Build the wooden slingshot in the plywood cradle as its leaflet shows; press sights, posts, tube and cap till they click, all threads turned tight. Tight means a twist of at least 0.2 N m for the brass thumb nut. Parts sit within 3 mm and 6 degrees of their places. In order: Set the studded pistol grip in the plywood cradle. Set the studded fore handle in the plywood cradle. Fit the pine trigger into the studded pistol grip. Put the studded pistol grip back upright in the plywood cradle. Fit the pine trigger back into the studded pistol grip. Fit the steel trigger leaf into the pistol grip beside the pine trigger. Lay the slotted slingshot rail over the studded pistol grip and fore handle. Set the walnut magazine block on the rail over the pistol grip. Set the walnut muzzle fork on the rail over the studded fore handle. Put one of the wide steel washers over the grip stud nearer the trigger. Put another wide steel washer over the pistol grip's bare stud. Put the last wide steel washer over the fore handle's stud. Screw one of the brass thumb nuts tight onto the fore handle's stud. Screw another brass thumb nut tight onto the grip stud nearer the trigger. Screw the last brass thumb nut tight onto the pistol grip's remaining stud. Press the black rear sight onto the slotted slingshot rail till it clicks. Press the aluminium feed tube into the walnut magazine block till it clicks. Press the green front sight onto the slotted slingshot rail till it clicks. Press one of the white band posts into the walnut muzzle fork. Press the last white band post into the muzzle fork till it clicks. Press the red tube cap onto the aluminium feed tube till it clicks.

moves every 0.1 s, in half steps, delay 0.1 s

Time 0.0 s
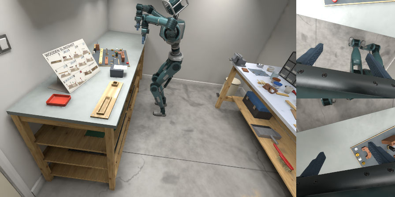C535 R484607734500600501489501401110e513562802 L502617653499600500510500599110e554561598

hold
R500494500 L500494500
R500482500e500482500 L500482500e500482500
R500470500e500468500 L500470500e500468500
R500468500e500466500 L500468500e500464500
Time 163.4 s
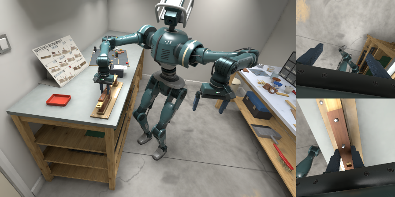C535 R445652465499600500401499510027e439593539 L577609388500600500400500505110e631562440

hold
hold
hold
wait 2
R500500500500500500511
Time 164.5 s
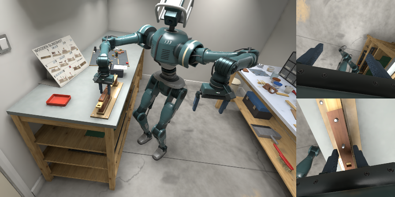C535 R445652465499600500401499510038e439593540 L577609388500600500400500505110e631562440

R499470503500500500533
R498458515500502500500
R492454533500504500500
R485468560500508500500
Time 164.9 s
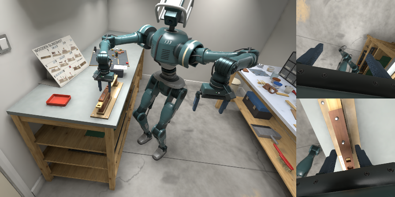C535 R445645467499600500401499511057e437589543 L577609388500600500400500505110e631562440

R481488586502512499500
R477502602502516499500
R475506606500516500500
R475506606500516500500
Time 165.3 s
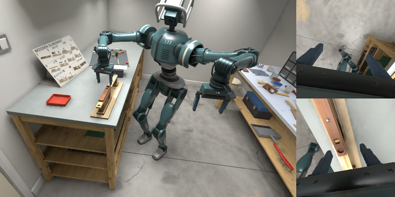C535 R441642485499600500402499520071e429589563 L577609388500600500400500505110e631562440

R476506608502516499500
R476506608502516499500
R476506608502516499500
R476506608500516500500
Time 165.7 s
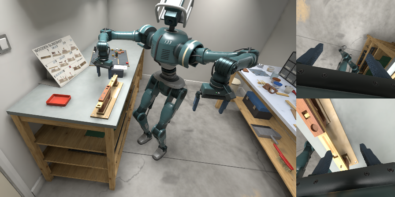C535 R435643508500600500405500531071e427590586 L577609388500600500400500505110e631562440

R476506608500516500500
R475506606502516499500
R477506605502514499500
R477506605500514500500
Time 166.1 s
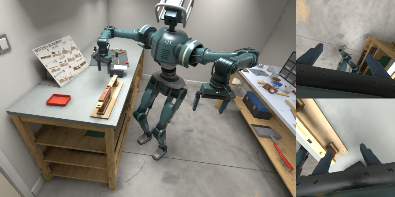C535 R430645531500600500409500543071e433589609 L577609388500600500400500505110e631562440

R476506608500516500500
R477504602502516499500
R480504591502514499500
R484504570500510500500
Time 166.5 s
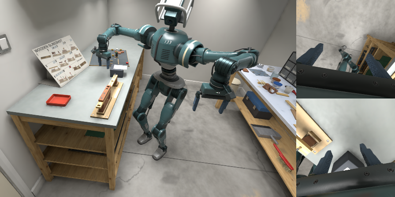C535 R425646553500600500415500552071e443587628 L577609388500600500400500505110e631562440

R488502547500506500500
R496500524
R498500508
hold
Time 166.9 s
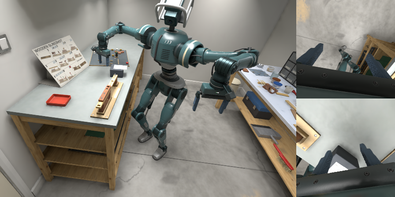C535 R423646561500600500417500556071e448586633 L577609388500600500400500505110e631562440

hold
hold
B493498492
R500500500500502500500 B480494476
B465490458
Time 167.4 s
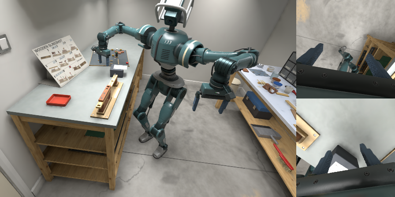C535 R424646564500600500418500557071e452586638 L575610389500600500400500507110e629562440

B453487445
B446485438
R502500499 B445485436
B449486441
